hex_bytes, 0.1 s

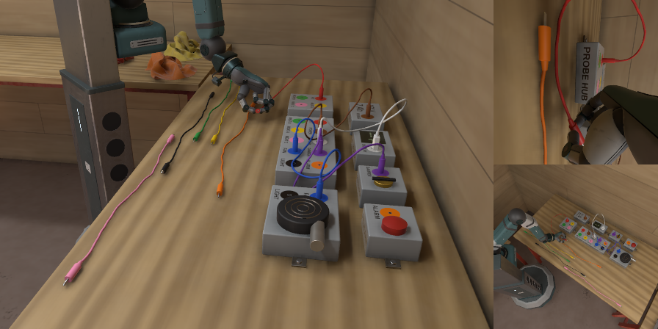R 32 454 1177, 8 69 -72, 99 0 11, 0, tips 18 36 106, 19 58 108, 7 45 63. Base. Camera 481, 0 46 89, 100 0 0

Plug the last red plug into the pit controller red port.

800800800800800800FFF800800800800800800800800800800800800
